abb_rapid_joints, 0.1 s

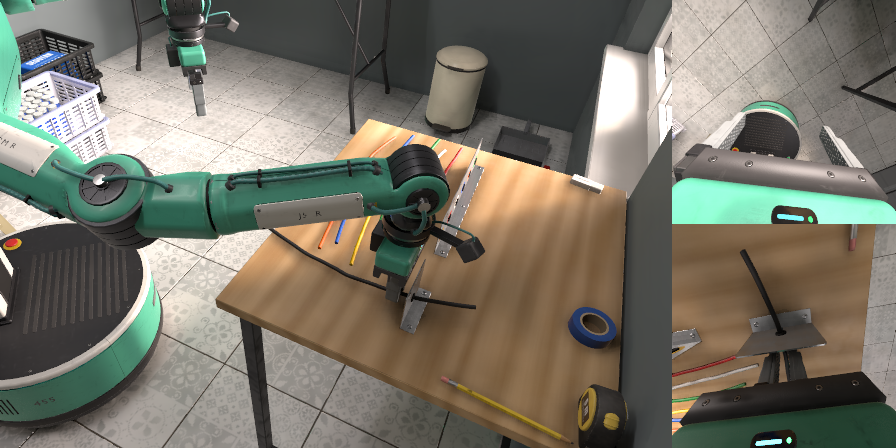R joints 82 47 -61 35 68 -98 -151, 707 -650 770, 1 0 -100, -71 -71 -1, 13. L joints 94 10 -84 99 95 -96 89, 496 -67 820, 0 0 -100, 0 -100 0, 110. Torso joints 403. Camera 436 -1062 1341, 28 68 -68, 94 -33 5
T_ROB_R: MoveAbsJ [82.4,47.5,-61.4,34.9,68.4,-97.8,-150.5], vmax, fine, tool0;
T_ROB_R: g_MoveTo 13.4;
T_ROB_L: MoveAbsJ [93.6,10.3,-83.9,98.9,94.5,-96.1,89.1], vmax, fine, tool0;
T_ROB_L: g_MoveTo 110.0;
Set_torso [402.7];

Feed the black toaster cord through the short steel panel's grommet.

T_ROB_R: MoveAbsJ [82.5,47.4,-61.4,34.9,68.4,-97.8,-150.5], vmax, fine, tool0;
T_ROB_R: g_MoveTo 28.5;
